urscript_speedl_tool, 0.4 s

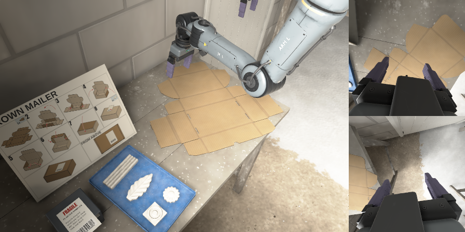R 383 627 1295, 0 100 0, 69 0 72, 94. L 34 684 886, -12 99 1, 68 7 73, 94. Base. Camera 1630, 2 74 67, 100 -3 0

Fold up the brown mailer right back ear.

speedl(in_tool([0.000, 0.000, 0.000, 0.00, 0.00, 0.00]), a=5) # right
rq_move(0) # right
speedl(in_tool([0.052, -0.098, 0.025, 0.21, 0.50, 0.04]), a=5) # left
rq_move(0) # left
set_base([0.000, 0.000, 0.000])
